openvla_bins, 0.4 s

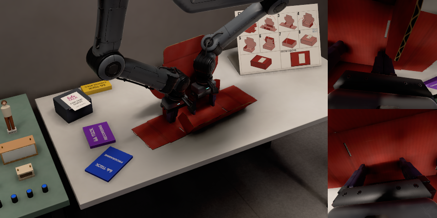R 163 -9 1763, 1 81 59, -82 34 -46, 94. L 29 39 1695, -11 69 71, -82 35 -46, 7. Base. Camera 1045, -1 -81 -59

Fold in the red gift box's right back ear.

159 101 137 108 113 150 146 128 128 128 128 128 128 15 128 128 128
